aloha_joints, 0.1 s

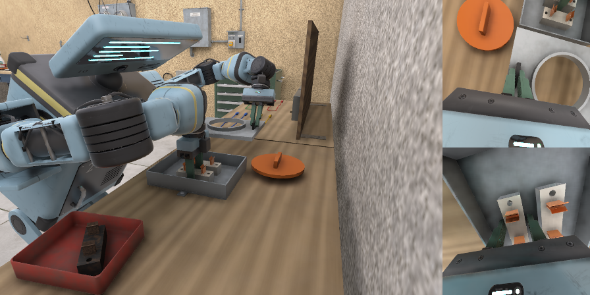R joints 138 10 -92 110 -78 86 -80, 387 30 24, 0 1 -100, 0 100 1, 44. L joints -16 114 61 101 132 -79 119, 493 309 115, 1 -50 -87, -100 0 -1, 7. Torso joints 287. Base. Camera 702 -595 371, -33 88 -36, 94 35 0
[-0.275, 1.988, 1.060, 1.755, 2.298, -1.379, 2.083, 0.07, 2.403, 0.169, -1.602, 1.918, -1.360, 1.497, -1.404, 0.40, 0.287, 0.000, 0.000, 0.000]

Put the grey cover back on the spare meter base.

[-0.277, 1.992, 1.059, 1.748, 2.305, -1.387, 2.084, 0.00, 2.404, 0.169, -1.599, 1.915, -1.356, 1.501, -1.414, 0.48, 0.287, 0.000, 0.000, 0.000]
